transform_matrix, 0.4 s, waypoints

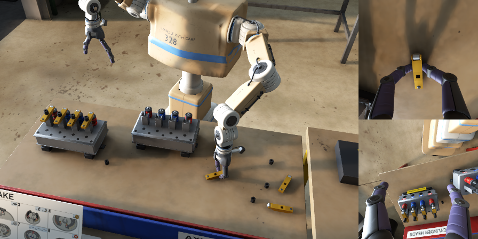R 325 -306 298, 0 0 -100, 0 100 0, 126, tips 0 -74 146, 0 74 147. L 458 361 17, 0 0 -100, 72 70 0, 15, tips 0 14 146, 0 -17 146. Base. Camera 1321 622 1142, -65 -34 -68, -47 88 1
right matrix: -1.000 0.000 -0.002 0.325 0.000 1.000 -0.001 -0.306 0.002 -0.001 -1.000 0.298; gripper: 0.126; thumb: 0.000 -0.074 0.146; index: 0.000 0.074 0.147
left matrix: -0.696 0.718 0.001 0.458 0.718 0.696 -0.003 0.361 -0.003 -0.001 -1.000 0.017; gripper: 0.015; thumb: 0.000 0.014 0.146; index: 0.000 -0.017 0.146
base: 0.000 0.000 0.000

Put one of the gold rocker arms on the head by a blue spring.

right matrix: -1.000 0.000 -0.003 0.325 0.000 1.000 0.001 -0.306 0.003 0.001 -1.000 0.298
left matrix: -0.696 0.718 0.001 0.458 0.718 0.696 -0.003 0.360 -0.003 -0.001 -1.000 0.023; gripper: 0.000; thumb: 0.000 -0.007 0.134; index: 0.000 0.015 0.128
